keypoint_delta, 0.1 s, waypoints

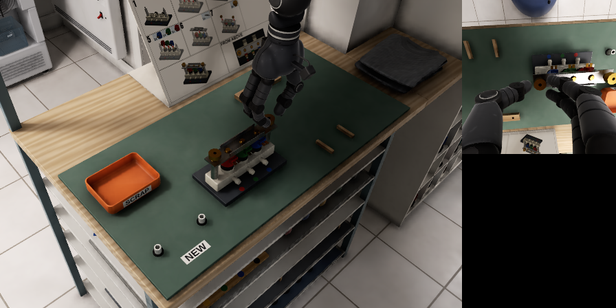R 107 647 751, -3 100 -3, -81 -5 -59, 28, tips 0 -26 177, 15 24 178, -15 25 178. Base. Camera 785, 3 72 69, 100 -4 0

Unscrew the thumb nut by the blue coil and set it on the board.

R501499498510500495490501512t500500500i500500500m500500500 B500500500
